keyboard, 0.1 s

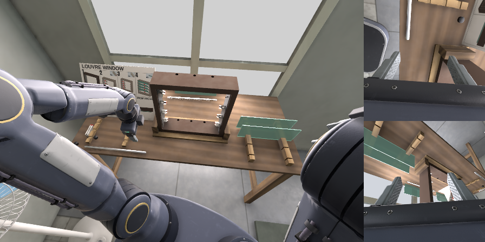R 401 372 247, -27 90 35, -80 0 -60, 81. L -194 564 403, -2 98 21, 6 -21 98, 85. Base. Camera 750, 0 78 62, 100 0 0

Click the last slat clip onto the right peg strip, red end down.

L> a22 r2 w5 k1 q2
